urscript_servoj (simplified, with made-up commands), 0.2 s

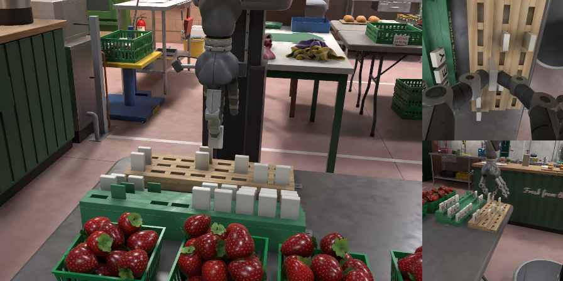R joints -48 65 -49 116 67 51 110, 515 46 156, 0 0 -100, -100 -4 0, 8, tips 0 -17 176, 30 111 167, 0 15 179, -30 111 168. Torso joints 925. Base. Camera 1423 217 500, -91 -18 -38, -20 98 2
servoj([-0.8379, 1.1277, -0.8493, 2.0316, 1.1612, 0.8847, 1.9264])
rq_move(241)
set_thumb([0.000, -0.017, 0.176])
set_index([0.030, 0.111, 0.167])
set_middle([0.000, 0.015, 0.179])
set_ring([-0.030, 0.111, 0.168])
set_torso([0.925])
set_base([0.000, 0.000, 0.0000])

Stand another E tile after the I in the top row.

servoj([-0.7905, 1.1503, -0.8853, 1.8940, 1.0344, 0.9629, 2.0091])
rq_move(255)
set_thumb([0.000, -0.014, 0.175])
set_middle([0.000, 0.009, 0.177])
